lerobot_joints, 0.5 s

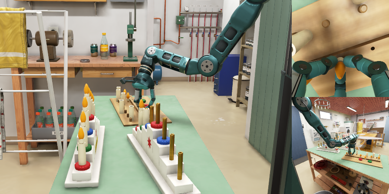R joints 19 24 79 39 -93 107, 524 -78 50, 0 0 -100, -50 -86 0, 12, tips 0 -14 153, 13 7 153, -13 7 153. Torso joints 740. Base. Camera 343 1350 479, 11 -96 -25, -99 -12 1
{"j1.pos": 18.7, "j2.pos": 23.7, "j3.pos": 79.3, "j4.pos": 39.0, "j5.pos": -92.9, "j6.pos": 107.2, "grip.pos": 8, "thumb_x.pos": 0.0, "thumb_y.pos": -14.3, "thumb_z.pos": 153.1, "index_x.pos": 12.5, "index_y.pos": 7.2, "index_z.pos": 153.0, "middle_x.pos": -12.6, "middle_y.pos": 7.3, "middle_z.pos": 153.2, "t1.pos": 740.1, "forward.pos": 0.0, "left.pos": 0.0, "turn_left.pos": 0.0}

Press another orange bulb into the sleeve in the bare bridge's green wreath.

{"j1.pos": 10.9, "j2.pos": 23.1, "j3.pos": 98.8, "j4.pos": 38.3, "j5.pos": -102.7, "j6.pos": 125.1, "grip.pos": 9, "thumb_x.pos": 0.0, "thumb_y.pos": 7.2, "thumb_z.pos": 138.9, "index_x.pos": -16.5, "index_y.pos": -9.4, "index_z.pos": 130.3, "middle_x.pos": 16.3, "middle_y.pos": -9.3, "middle_z.pos": 130.4, "t1.pos": 740.1, "forward.pos": 0.0, "left.pos": 0.0, "turn_left.pos": 0.0}
